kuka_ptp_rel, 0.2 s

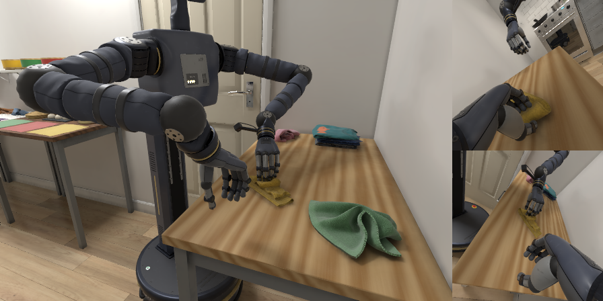R joints 67 60 -76 84 116 -74 -79, 505 -298 898, -1 0 -100, -8 100 0, 34, tips 15 22 124, 21 71 125, 4 72 125, -13 72 122, -28 74 109. L joints 75 35 -119 117 -4 -33 83, 424 -12 821, 17 -25 -95, -54 78 -30, 28, tips 15 -26 124, 21 -69 125, 3 -69 125, -12 -69 122, -28 -71 109. Torso joints 700. Base. Camera 839 -647 1172, -63 71 -32, 75 66 -2

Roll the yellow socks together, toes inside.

R: PTP_REL {A1 0.01, A2 0.10, A3 0.00, A4 0.21, A5 -0.02, A6 0.06, A7 0.10}
R: GRIP(34.6)
L: PTP_REL {A1 0.08, A2 -0.19, A3 0.08, A4 -0.06, A5 0.20, A6 -0.08, A7 -0.05}
L: GRIP(6.7)
L: SET_thumb({thumb_x 2.1, thumb_y -18.4, thumb_z -5.1})
L: SET_index({index_x 0.0, index_y 9.1, index_z -2.0})
L: SET_middle({middle_x 1.1, middle_y 4.7, middle_z -1.0})
